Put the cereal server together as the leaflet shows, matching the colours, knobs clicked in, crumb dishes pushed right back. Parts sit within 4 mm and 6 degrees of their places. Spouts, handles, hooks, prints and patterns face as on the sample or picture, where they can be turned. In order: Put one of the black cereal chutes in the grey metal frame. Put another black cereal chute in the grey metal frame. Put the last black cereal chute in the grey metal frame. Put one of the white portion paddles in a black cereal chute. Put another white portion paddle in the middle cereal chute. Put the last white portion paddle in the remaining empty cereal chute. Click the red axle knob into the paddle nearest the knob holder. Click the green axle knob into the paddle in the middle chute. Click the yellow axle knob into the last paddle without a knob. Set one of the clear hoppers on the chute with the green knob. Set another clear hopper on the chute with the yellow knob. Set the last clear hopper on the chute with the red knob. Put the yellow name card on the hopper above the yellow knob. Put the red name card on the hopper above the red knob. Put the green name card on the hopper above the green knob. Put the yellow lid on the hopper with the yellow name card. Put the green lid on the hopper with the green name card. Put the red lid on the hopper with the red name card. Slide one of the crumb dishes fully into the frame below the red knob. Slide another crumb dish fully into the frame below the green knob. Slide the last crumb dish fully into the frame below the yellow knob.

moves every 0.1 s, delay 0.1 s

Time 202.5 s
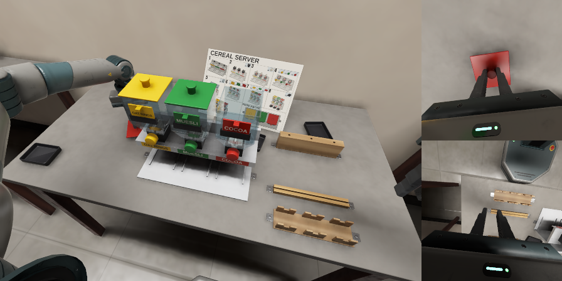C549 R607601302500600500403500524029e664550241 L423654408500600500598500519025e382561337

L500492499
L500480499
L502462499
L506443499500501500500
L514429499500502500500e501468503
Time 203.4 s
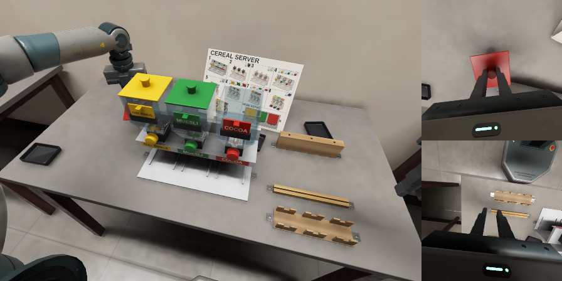C549 R607601302500600500403500524029e664550241 L429626408500600500599500517025e382549337

L555432497499506500500
L558434497500506500500
L559435497500506500500e543467518
L559435497500506500500e546467517
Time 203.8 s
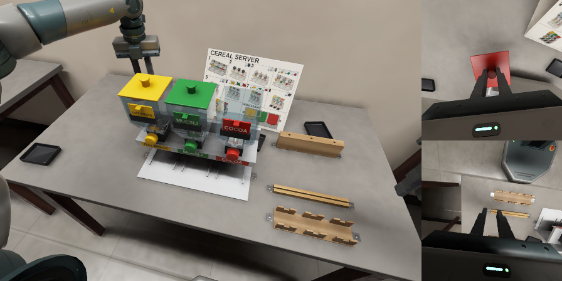C549 R607601302500600500403500524029e664550241 L448601407500600500600500509025e394537343

L559436497500507500500e551464516
L560437495500507500500e553467514
L561438491500507500500e554467511
L562441484500507500500e553468508
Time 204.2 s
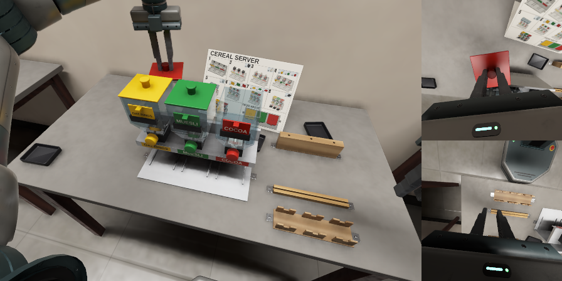C549 R607602302500600500403500524029e664551241 L467582406500600500600500502025e410526347

L563446476500507500500
L563455465500508500500
L562464454500508499500
L557476444500508500500
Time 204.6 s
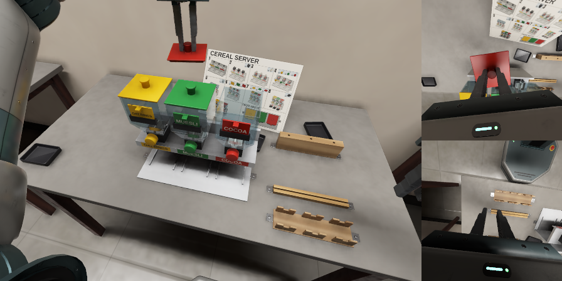C549 R607602302500600500403500524029e664551241 L488565399500600500600500494025e423517348

L553487436500508499500
L548496430500508500500
L543505426499507499500e515494500
L538510425499507499500e515495500
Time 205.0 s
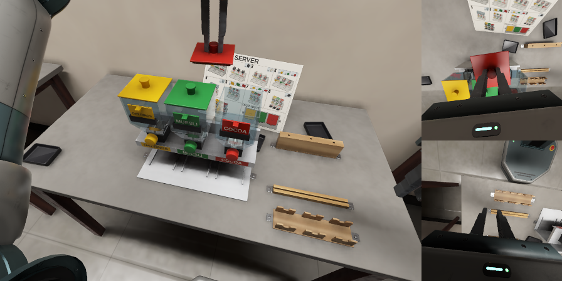C549 R607602302500600500403500524029e664551241 L503561382500600501599501486025e428514348

L534514426498506499500e516496500
L527516438499505500500e516501502
L519520456499504500500e512505503
L510519474
